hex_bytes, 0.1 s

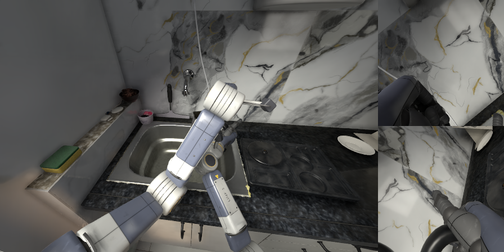R 164 366 503, -5 -11 99, 99 11 6, 0, tips 66 95 80, 21 41 71, 4 40 60, -12 40 57, -29 46 64. L 146 247 453, 15 85 50, -23 52 -82, 0, tips 21 -44 80, 17 -48 125, 6 -44 74, -10 -40 66, -22 -39 60. Base. Camera 1400, 0 61 79, 100 0 0

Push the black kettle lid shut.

7FE80B802800800800FFF80080080080080080080080080080080080080080080080A7FC806800800800FFF8008008008008008008008008008008008008008008007E76E47EC
